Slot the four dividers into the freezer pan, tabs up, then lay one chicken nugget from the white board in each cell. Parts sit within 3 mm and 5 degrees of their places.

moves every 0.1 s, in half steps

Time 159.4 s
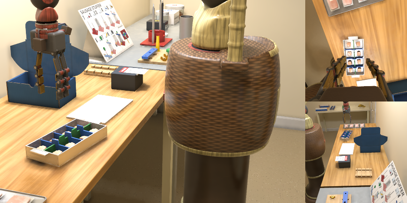C521 R425620582501600500413500549070e491474612

done
